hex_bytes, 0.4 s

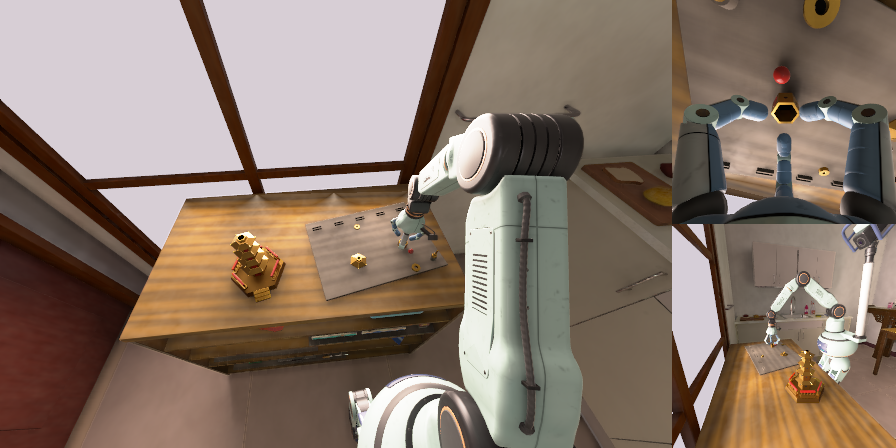R 250 676 489, 0 100 0, -100 0 -9, 39, tips 0 -28 132, 24 13 132, -23 14 132. Base. Head -6 50. Camera 715, 0 77 64, 100 0 0

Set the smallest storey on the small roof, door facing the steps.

82F8038DA800800800BA3800800800800800800800800800800800800800800
